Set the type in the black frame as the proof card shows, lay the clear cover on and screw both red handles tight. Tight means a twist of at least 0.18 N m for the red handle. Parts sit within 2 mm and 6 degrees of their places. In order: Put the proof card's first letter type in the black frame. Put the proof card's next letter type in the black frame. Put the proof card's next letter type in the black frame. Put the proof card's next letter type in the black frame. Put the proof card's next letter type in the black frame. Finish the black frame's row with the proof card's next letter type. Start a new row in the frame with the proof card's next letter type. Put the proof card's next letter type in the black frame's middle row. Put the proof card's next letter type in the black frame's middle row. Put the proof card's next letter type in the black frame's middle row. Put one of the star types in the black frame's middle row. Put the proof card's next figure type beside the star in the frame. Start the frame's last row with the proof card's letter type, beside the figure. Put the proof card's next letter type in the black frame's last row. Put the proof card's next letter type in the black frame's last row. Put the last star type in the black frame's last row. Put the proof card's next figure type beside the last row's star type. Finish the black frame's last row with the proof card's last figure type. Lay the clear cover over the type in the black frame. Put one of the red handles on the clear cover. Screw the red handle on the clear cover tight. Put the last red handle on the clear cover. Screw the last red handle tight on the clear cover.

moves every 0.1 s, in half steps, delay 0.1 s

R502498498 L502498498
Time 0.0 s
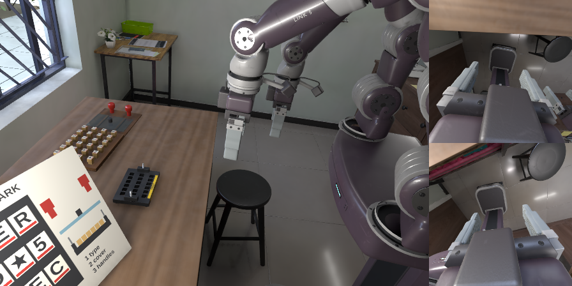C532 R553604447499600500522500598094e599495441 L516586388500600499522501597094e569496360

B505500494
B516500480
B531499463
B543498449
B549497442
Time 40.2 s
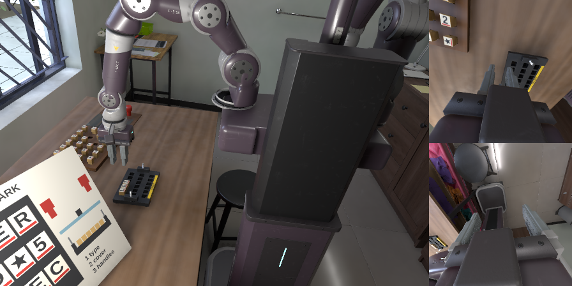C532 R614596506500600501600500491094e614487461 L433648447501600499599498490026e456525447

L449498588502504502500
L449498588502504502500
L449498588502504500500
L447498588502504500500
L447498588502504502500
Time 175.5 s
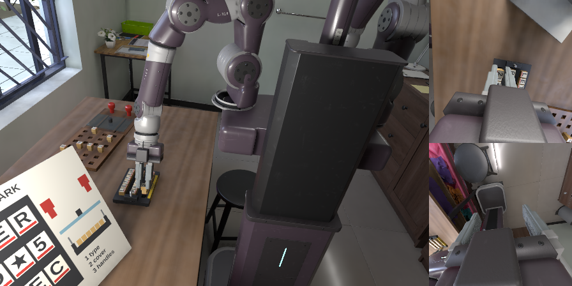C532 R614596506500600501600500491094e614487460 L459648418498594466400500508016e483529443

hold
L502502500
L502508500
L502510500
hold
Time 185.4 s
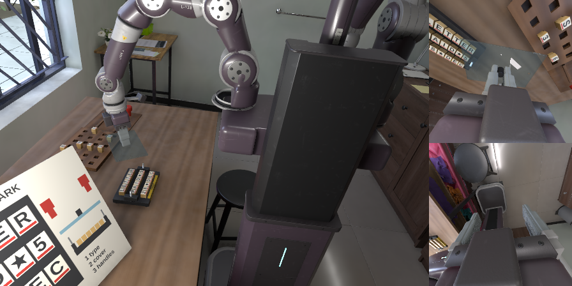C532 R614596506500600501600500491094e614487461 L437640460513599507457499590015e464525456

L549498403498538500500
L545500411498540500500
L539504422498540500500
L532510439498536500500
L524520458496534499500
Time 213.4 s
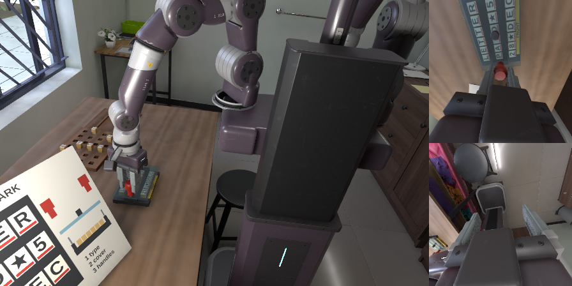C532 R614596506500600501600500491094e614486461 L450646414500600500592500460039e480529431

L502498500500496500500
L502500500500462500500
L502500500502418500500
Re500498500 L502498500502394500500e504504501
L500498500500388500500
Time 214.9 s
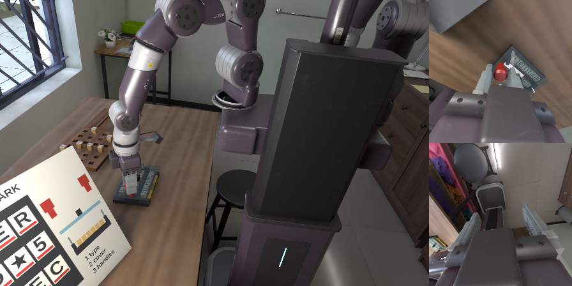C532 R614595506500600501600500491094e614486462 L450646414500600500438500579037e481529430

L502498502500390500500
L502498500500390500500
L502498500500388500500
L502498500500388500500
Re500498500 L500498500500388500500e504504501
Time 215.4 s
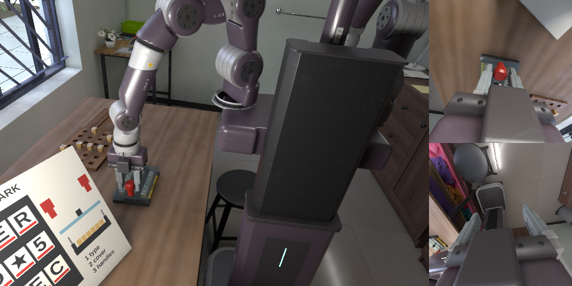C532 R614596506500600501600500491094e614486462 L450646414500600500400500495037e480529430

L500498500500388500500
L502498500500390500500
L502500502500390500500
L502500502500388500500
L502498500500392500500
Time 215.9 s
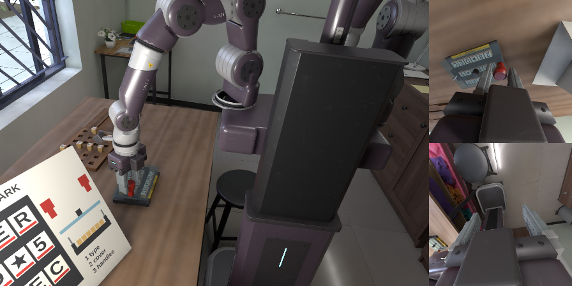C532 R614596506500600501600500491094e614485462 L450646414500600500455500411037e480529430

L502498500500426500500
L502498500500470500500
hold
hold
L500498500500502500486
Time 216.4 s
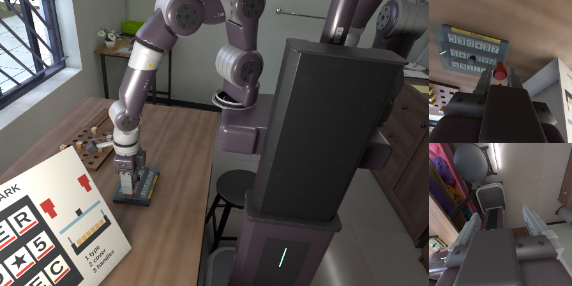C532 R614596506500600501600500491094e614485462 L450646414500600500498500400037e480529430

hold
hold
hold
L502498500500510500493
L502498500500536500504
Re500498500 L502498500500564500500e506504503
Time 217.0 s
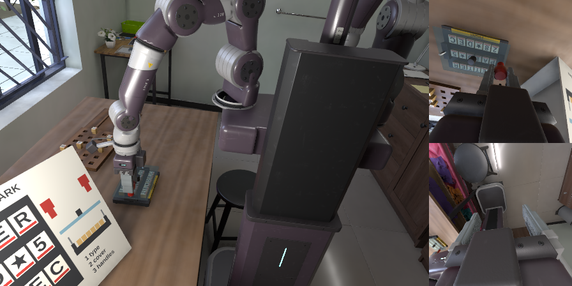C532 R614596506500600501600500491094e614485462 L450646414500600500491500400029e480528430

L502498500500588502500
L500500500500602502500
L500500500500608500500
L500500498500610502500
L500500498500610502500
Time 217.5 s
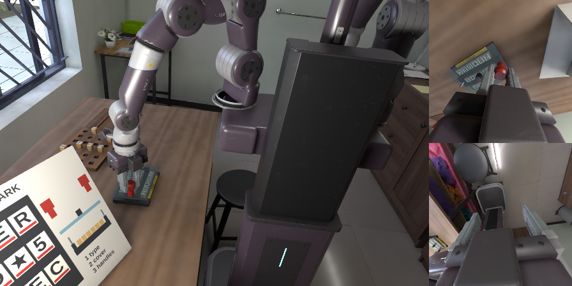C532 R614596506500600501600500491094e614485462 L450646415500600500416500445029e480529430

L500500498500608502500
L500500498500608502500
L500500498500610502500
Re500498500 L500500500500610502500e506504501
L500500500500610502500
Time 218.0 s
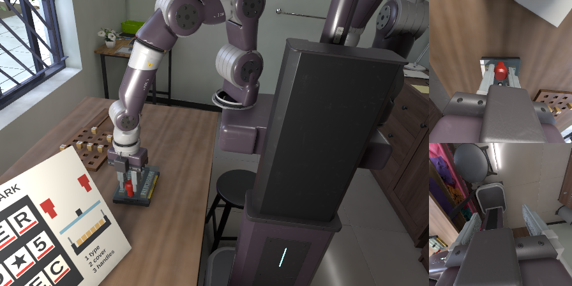C532 R614596506500600501600500491094e614485462 L450646415501600500406501535029e480529430

L500500500502610502500
L500500500502610502500
L500500500500608502500
L500500500500608502500
L500500500502610502500
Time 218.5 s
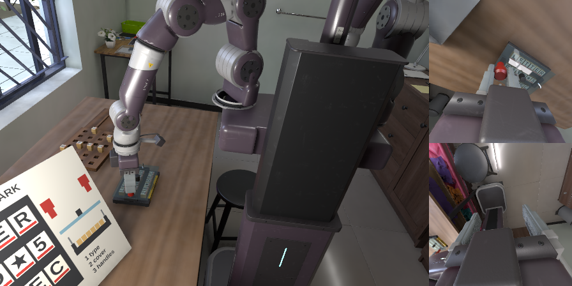C532 R614596506500600501600500491094e614485462 L450646414500600500483500598029e480529431

L500500500502610500500
Re500498500 L500500500500610500500e504504501
L500500500500610500500
L500500500500610500500
L500500500500610500500
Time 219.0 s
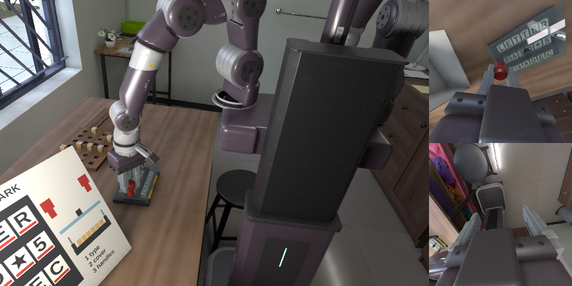C532 R614596506500600501600500491094e614485462 L450646414500600500576500565029e481529431

L500500500500610502500
L500500500502604502500
L500500500502588500500
L500500500500562500500
L500500500500532502500
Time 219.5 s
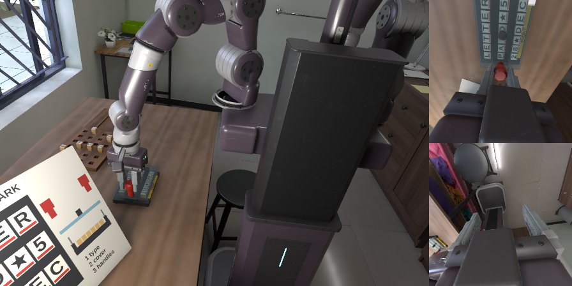C532 R614596506500600501600500491094e614485462 L450646414501600500595500468029e480529430

hold
hold
L500500500500498500510
L500500500500498500508
L502498500500496502500
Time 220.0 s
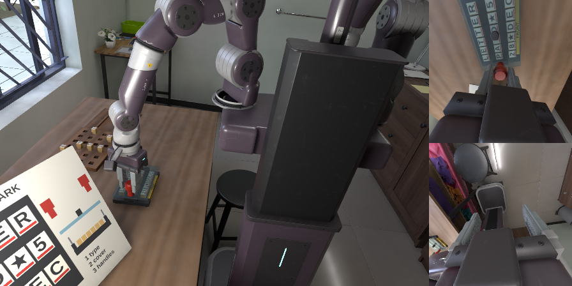C532 R614596506500600501600500491094e614485462 L450646414501600500592499460039e480529430

L502498500500462502500
L502498500500418500500
L502498502500394500500
L502498502500390500500
L502500500500388500500
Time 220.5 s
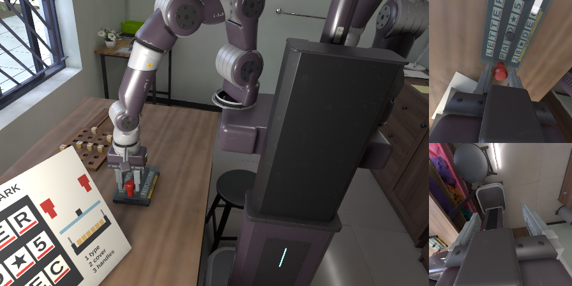C532 R614596506500600501600500491094e614485462 L450646414500600500598500522037e480528430

L502500500500388498500
L502498500500388498500e502502500
L500498500500388500500
L500498500500390500500
L502498500500390500500
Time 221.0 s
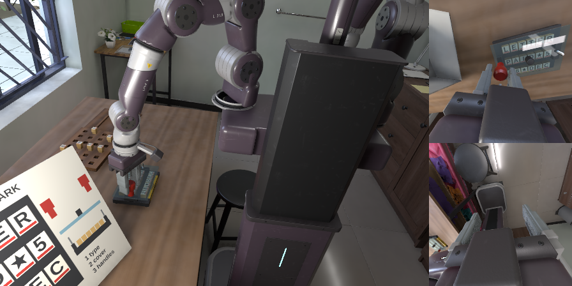C532 R614596506500600501600500491094e614486462 L450646414500600500539500592037e480529430

L502498500500388500500
Re500498500 L502498502500388500500e504502503
L502498502500388500500
L502498500500388500500
L502500500502388500500
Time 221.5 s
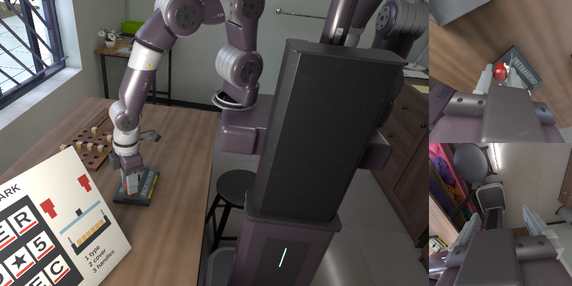C532 R614596506500600501600500491094e614485462 L450646414500600500430500572037e480528430

L502500500500390500500
L502498500500390500500
Re500498500 L500498500500388500500e504502503
L502498500500388500500
L502498502500390500500
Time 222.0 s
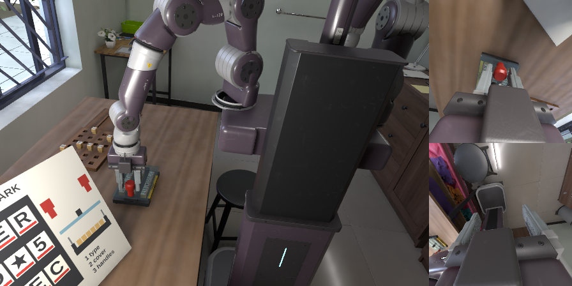C532 R614596506500600501600500491094e614485462 L450646414500600500401500484037e480529430

L502498502500388500500
L500498500500388500500
L500498500500388500500
Re500498500 L502498500500392500500e504502501
L502500500500428500500
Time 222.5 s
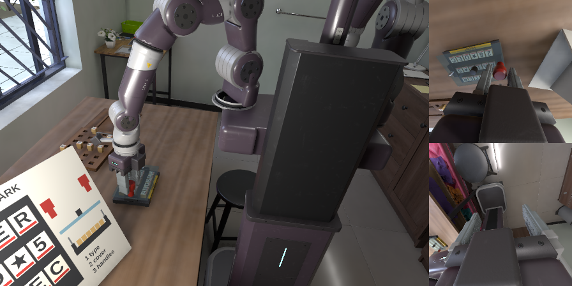C532 R614596506500600501600500491094e614485462 L450646414500600500466500406037e479528430

L502498500500472500500
hold
hold
L502500500500500500487
hold
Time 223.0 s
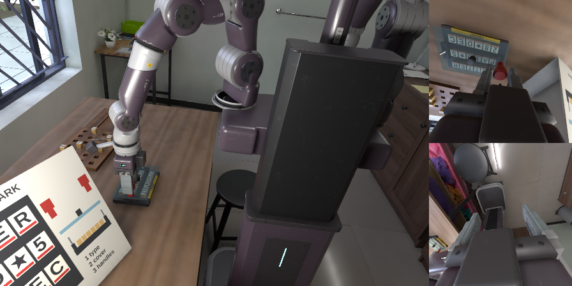C532 R614596506500600501600500491094e614485462 L450646414500600500498500400037e480529430

L500498500
L500498500
L500498500500502500500
L500498500500522500493
L500498500500550502504
L500498500500578502500
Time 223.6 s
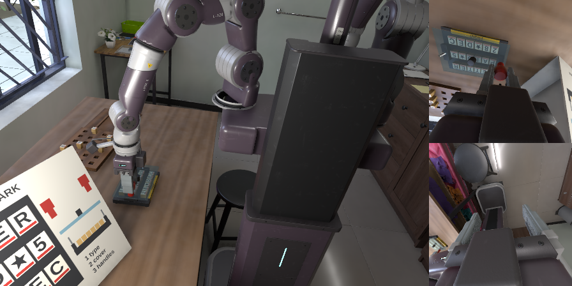C532 R614596506500600501600500491094e614485462 L450646414500600500491500400029e480529430

L500498500500598502500
L500498500500606502500
L500498500500608502500
L500498500500610502500
Re500498500 L500498500500610502500e506502501
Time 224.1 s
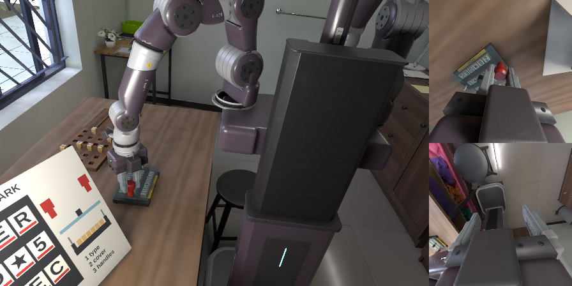C532 R614596506500600501600500491094e614485462 L450646414501600500417501445029e479528430

L500498500502610502500
L500498500502610502500
L500498500500608502500
L500498500500610502500
L500498500500610502500
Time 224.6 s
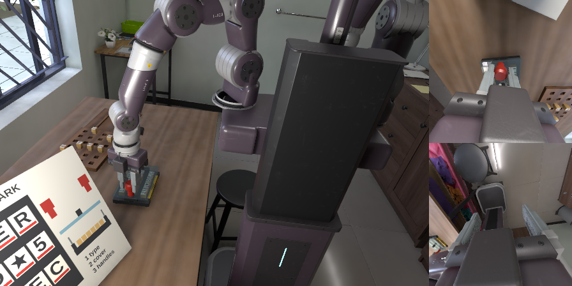C532 R614596506500600501600500491094e614485462 L450646414501600500410501544029e479529430

L500498500500608502500
L500498500502610502500
Re500498500 L500498500502610502500e506504501
L500498500502610502500
L500498500502610502500
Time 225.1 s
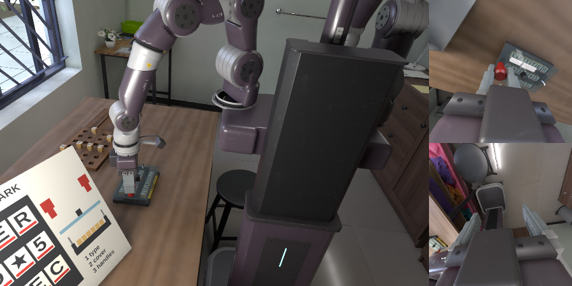C532 R614596506500600501600500491094e614485463 L450646414501600500503500600029e480529430

L500498500502610502500
L500498500500608500500
L500498500500608500500
L500498500500610500500
L500498500500610502500
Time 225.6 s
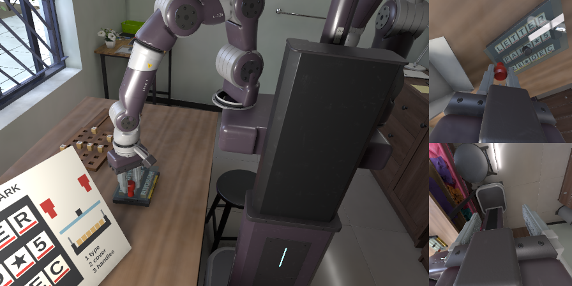C532 R614596506500600501600500491094e614485463 L450647414500600500588500548029e479529430

L500498500502610502500
L500498500500596500500
L500498500500578502500e504502501
L500498500500548502500
hold
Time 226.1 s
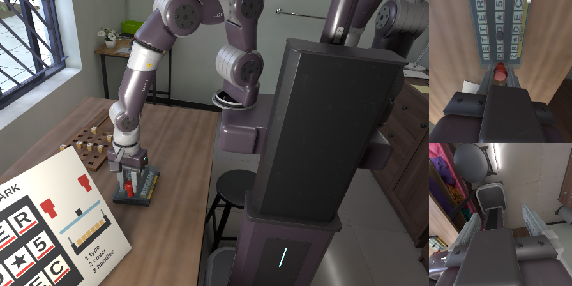C532 R614596506500600501600500491094e614485462 L450647414500600500593500463029e480529430

hold
hold
L500498500500500500510
L500498500500500500508
hold
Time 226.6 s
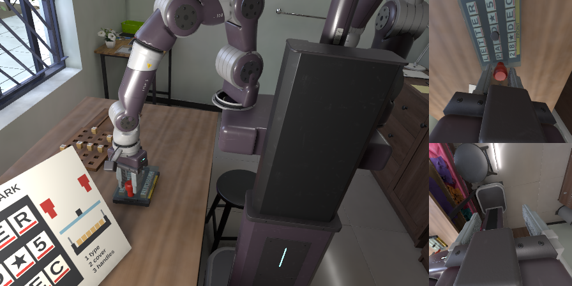C532 R614596506500600501600500491094e614485462 L450646414501600500592499460037e479529430

hold
L502500500500482502500
L502500500500440500500
L502498500500404500500
L502498500500390500500
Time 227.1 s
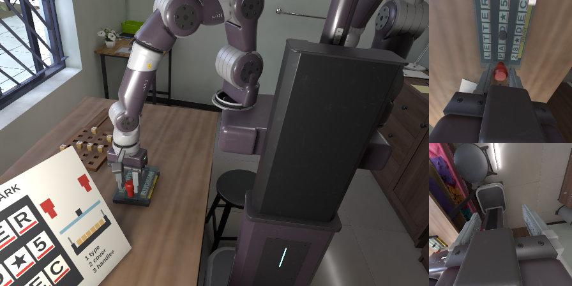C532 R614596506500600501600500491094e614485462 L450647414500600500600500500037e479529430

Re500498500 L502498500500388500500e506502503
L504498503500388498500
L502498502500388500500
L502500500500388500500
L502498500500390500500
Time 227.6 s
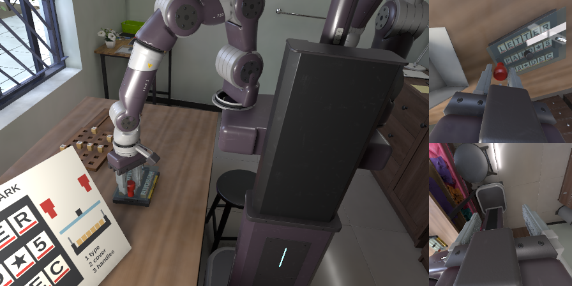C532 R614596506500600501600500491094e614485462 L450647414500600500548500588037e480529430

L502498500500388500500
L500498500500388500500
Re500498500 L502498500502390498500e504504501
L502498502502390500500
L500498500500388500500
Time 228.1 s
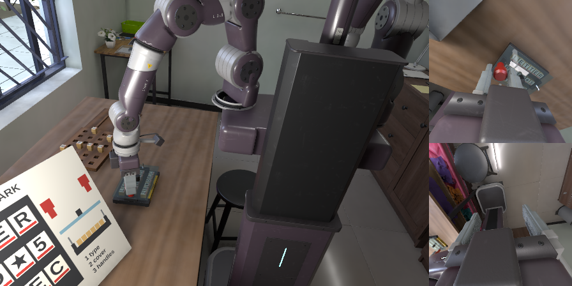C532 R614596506500600501600500491094e614485462 L450646414500600500447500585037e480529430

L502500500500388500500
L502500500500388500500
L502498500500388500500
Re500498500 L502498500500388500500e504502503
L502498500500390500500
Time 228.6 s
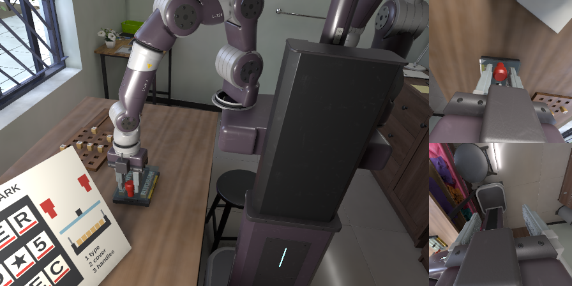C532 R614596506500600501600500491094e614485462 L450647414500600500400500506037e479529430

L500498502500390500500
L502498502500388500500
L502498500500388500500
L500498500500388500500
Re500498500 L502498500500388500500e504502501
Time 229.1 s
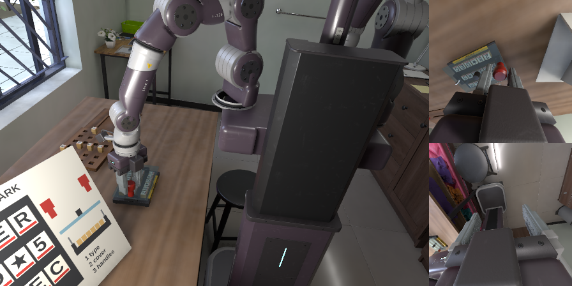C532 R614596506500600501600500491094e614485463 L450647414500600500446500416037e479529430

L502498500500406500500
L500498500500450500500
hold
hold
L502498500500500500487
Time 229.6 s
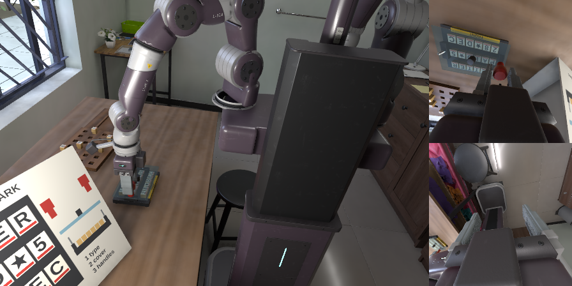C532 R614596506500600501600500491094e614485463 L450647414500600500498500400037e479529430

hold
hold
hold
L502498500500502500500
L502498500500524500493
L502498500500550500504
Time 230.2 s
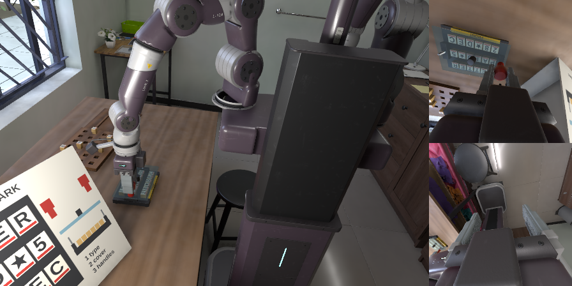C532 R614596506500600501600500491094e614485463 L450647414500600500497500400029e480529430

L502498500500576502500
L502498500500598502500
L502498500500606502500
L502498500500608500500
L500498500500610502500
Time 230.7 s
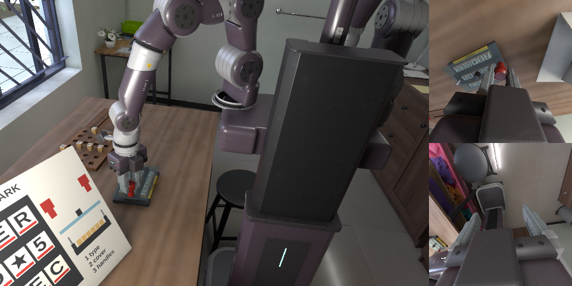C532 R614596506500600501600500491094e614485463 L450647415500600500423500436029e479529430

Re500498500 L500498500500610502500e506504501
L500498500500610502500
L500498500500610502500
L500498500502610502500
L500500500502610502500
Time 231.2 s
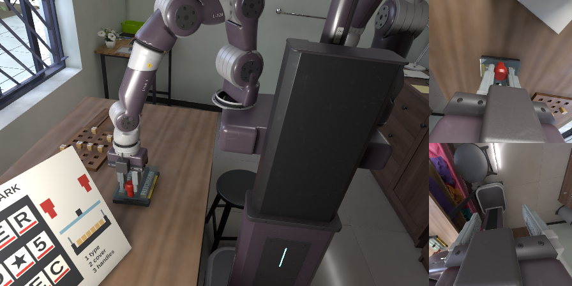C532 R614596506500600501600500491094e614485463 L450647415501600500406501535029e479529430

L500500500500610502500
L500500500500608502500
L500500500500608502500
L500500500500610502500
Re500498500 L500500500502610502500e506504501
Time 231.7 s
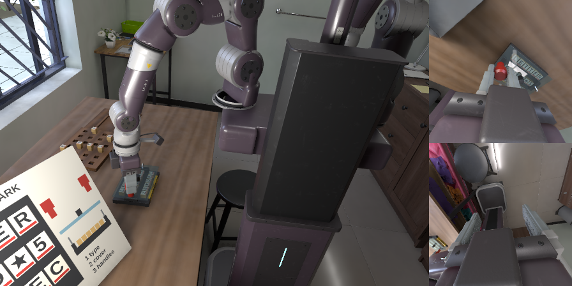C532 R614596506500600501600500491094e614485463 L450647414501600500482500598029e479529430

L500500500502610502500
L500500500500610502500
L500500500500610500500
L500500500500610500500
L500500502500608500500
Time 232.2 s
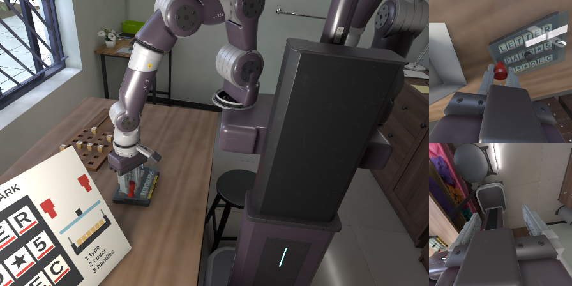C532 R614596506500600501600500491094e614485463 L450647414500600500569500572029e480529430

L500500502500602500500
L500500502502592500500
L500500502502574500500
L500500502500558500500
L500500502500546502500
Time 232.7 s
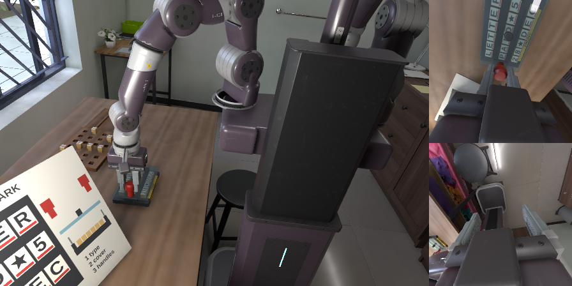C532 R614596506500600501600500491094e614485463 L450647414501600500599499486029e479529430

L500500500500536502500e506502501
L500500500500522500500
hold
L500500502500504500500
hold
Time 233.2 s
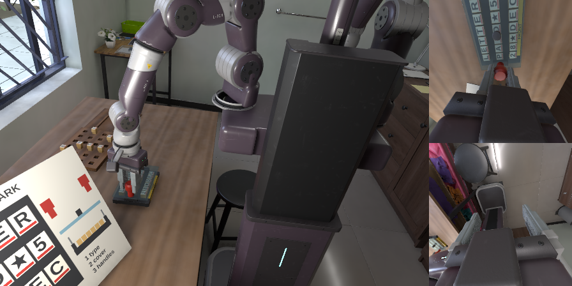C532 R614596506500600501600500491094e614485462 L450647414500600500594500466029e479529430

L500500500500502500511
hold
hold
L502498502
hold
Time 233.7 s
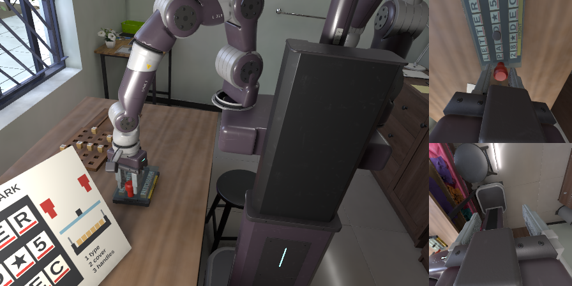C532 R614596506500600501600500491094e614485462 L450647414501600500594499465040e479529430

L502486500
L502472500
L502462500
L501462504502500500504
L497474518
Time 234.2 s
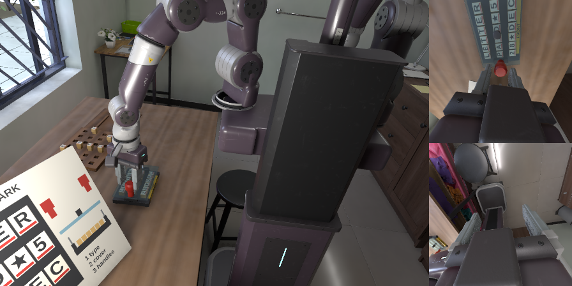C532 R614596506500600501600500491094e614485462 L450642414500600500593500465040e481525431

L493488535500498500500
L488496563500494500500
L482498586502490498500
L479498602504484499500
L477500608504480499500
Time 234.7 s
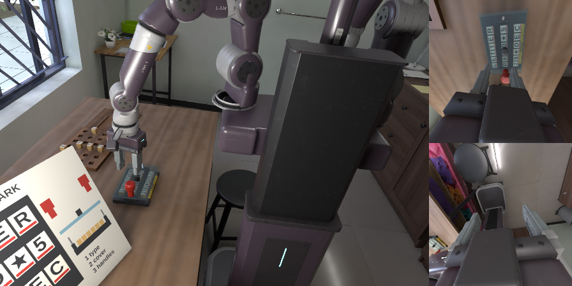C532 R614596506500600501600500491094e614485462 L447638427500600500595500468044e481522439

L477500610504478501500
L477498610506476501500
L477498610506474499500
L477498610506474499500
L475498611506474501500
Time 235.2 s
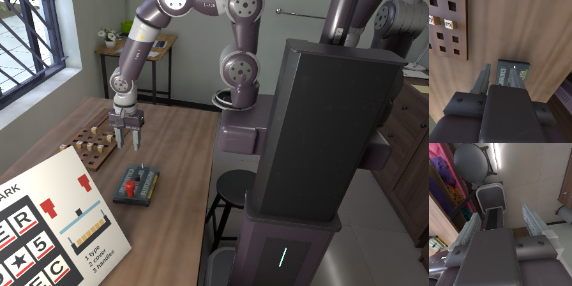C532 R614596506500600501600500491094e614485462 L439638460501600503600500492044e475523457

L475498609506476501500
L477498610508476500500
L477498610508474501500
L475498609506474501500
L475498611506474501500
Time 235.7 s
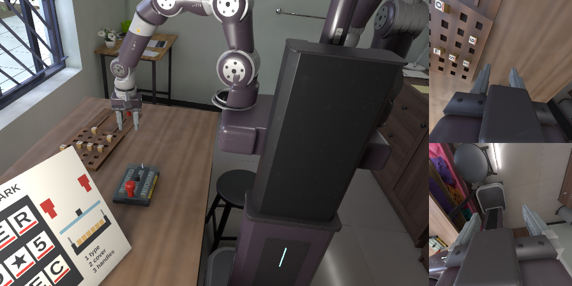C532 R614596506500600501600500491094e614485462 L432638489499600506599500516044e472527472

L475498611506474501500
L475498609506476501500
L475498609506476501500
L475498609507474503500
L475496607507474503500
